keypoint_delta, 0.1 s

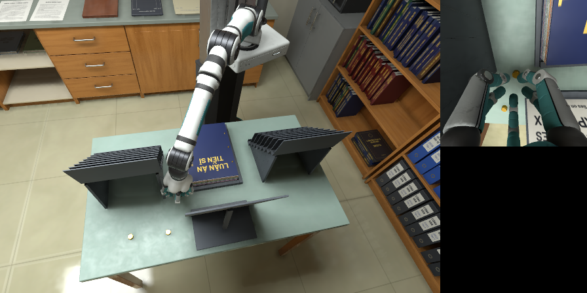R -103 909 398, -10 99 -2, 67 6 -74, 33, tips 0 -24 147, 23 -8 147, 14 20 147, -14 20 146, -23 -8 147. Base. Camera 978, 6 82 57, 100 -8 0

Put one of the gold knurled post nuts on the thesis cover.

R500532500497499502503499496i500500500m500500500r500500500l500500500 B500500500
